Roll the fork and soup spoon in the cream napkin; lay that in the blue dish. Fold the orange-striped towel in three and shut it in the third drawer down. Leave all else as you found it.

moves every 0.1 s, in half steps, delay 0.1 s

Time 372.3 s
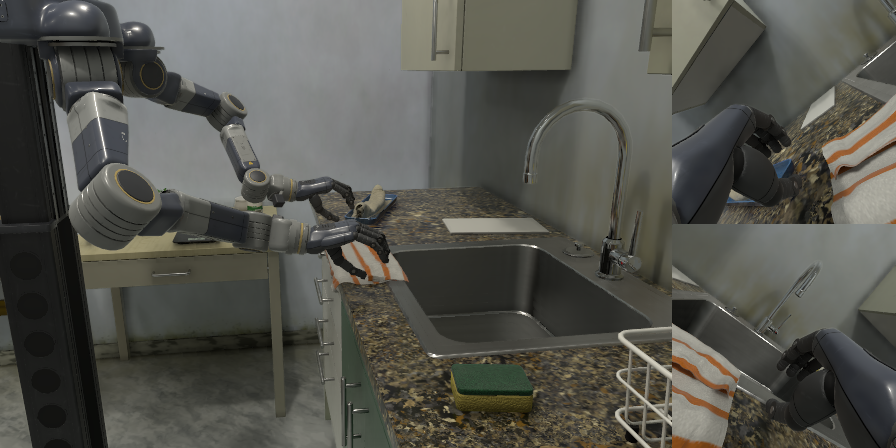C516 R516591501567573509573432509043t515518624i521576625m504576626r487577622l472578609e424545431 L503591603566573515427568491043t515482624i521424625m504424625r488423622l472422610e420530652

R475474490510490493500 L473474508479520489500e436494536
R484484493506494496500 L482482505486512493500e457500521
R494494498 Le486502505
hold
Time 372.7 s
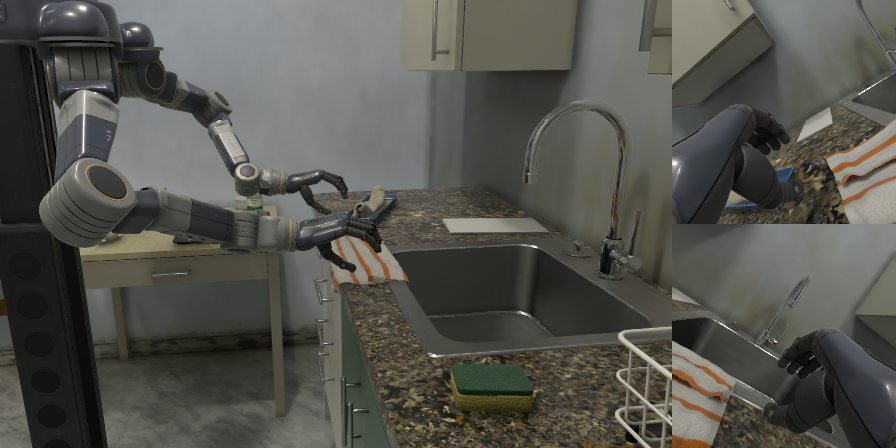C516 R513587500569571516570430509046t515516624i521577625m504577626r487578622l472580609e419543427 L500587603571570502430571491046t515484624i521423625m504423625r488422622l472421610e410529657

hold
hold
hold
R496496500
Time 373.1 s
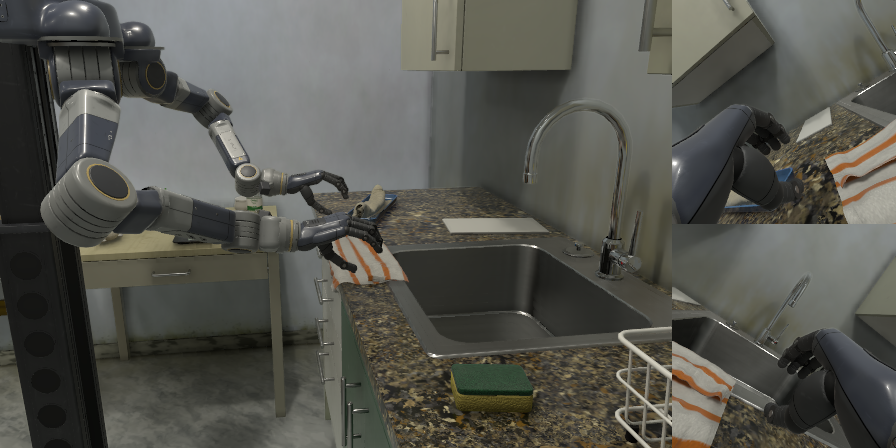C516 R513587500569571516570430509046t515516624i521577625m504577626r487578622l472580609e419543427 L500587603571570502430571491046t515484624i521423625m504423625r488422622l472421610e411529657

R498496500
hold
hold
R498498500
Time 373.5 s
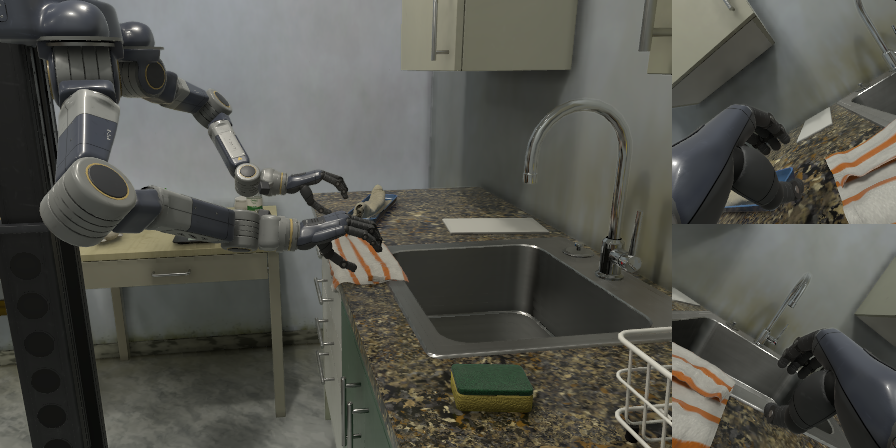C516 R513587500569571516570430509046t515516624i521577625m504577626r487578622l472580609e419542427 L500587603571570502430571491046t515484624i521423625m504423625r488422622l472421610e411529657

hold
R476502507502498494500t500493500i500507500m500507500r500507500l501504500 L479502489500502496500t500507500i500493500m500493500r500493500l501495500
R439512518507496488500 L446510471499506488500e456546497
R418520529509494485500 L426520459497506484500l500495500e446564491
R420528533509494483500l500502500 L428530458497506482500l499497500
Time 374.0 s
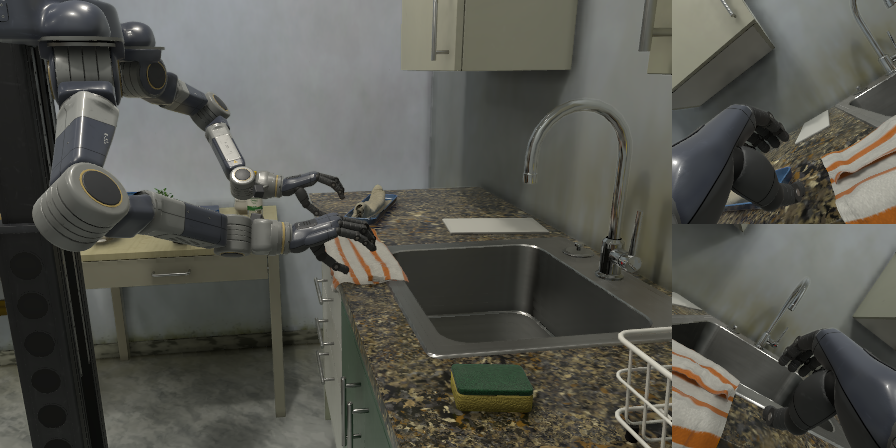C516 R505589503572566519566426508058t515511624i521583625m504583626r487584622l473584609e412547428 L493589599575566499434574492058t515489624i521416625m504417625r488416622l473416610e403537656

R442538531507494484500l500502500 L450540463497506484500
R470548526503496490500l500502500 L478548471499504488500
R489552523500498492500 L495554476500500492500
R497552522502500494500 L501554480500500494500
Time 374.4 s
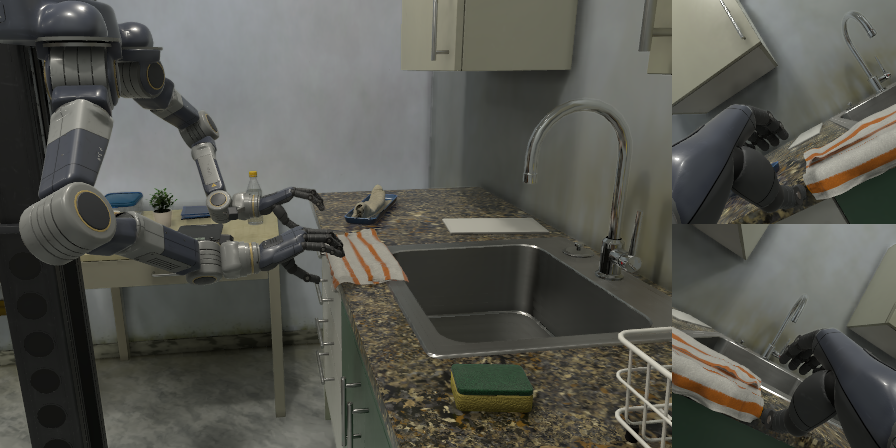C516 R495597509578558524558419507059t515509624i521584625m504584626r487585622l473586609e412554433 L485597592582558496442581493060t515490624i521416625m504416625r488415622l472413610e403548650

R499546520502500494500 L505550484500500494500
R505540518500500494500 L509544489500500494500
R515530515 L518530493500500496500
R527514510500500498500 L528512500
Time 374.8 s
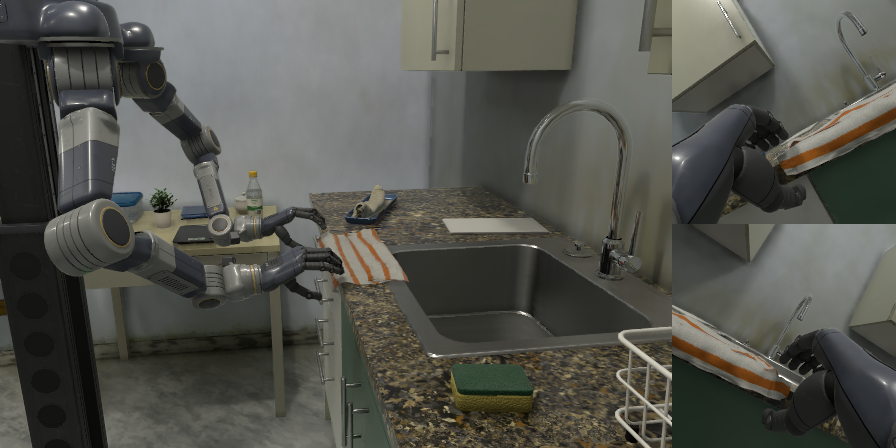C516 R496607514581554525554416507059t515509624i521584625m504584626r487585622l473587609e414560440 L487608588584554496446584493060t515490624i521416625m504416625r488415622l472413610e405555643

R534502504 L534502504
R534498504 L536498504
R524496503t500506500i500495500m500495500r500495500l500494500 L526496504t500494500i500505500m500505500r500505500l500504500
R508494500 L508492502
